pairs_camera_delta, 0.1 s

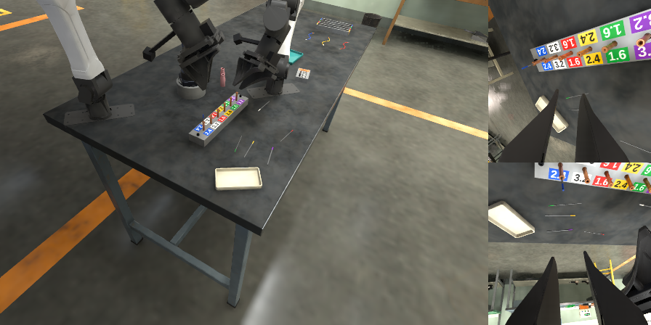R -101 -199 645, 49 65 58, 10 -71 70, 30. L -16 -233 768, -48 84 24, 69 20 69, 24. Camera 1317, 8 -69 -72

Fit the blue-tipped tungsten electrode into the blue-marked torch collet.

R: position x=-11 y=+0 z=+4 rotation rx=+0.7 ry=-1.8 rz=+1.8 grip=-1 | L: position x=+2 y=-2 z=+7 rotation rx=+1.8 ry=+0.6 rz=-0.3
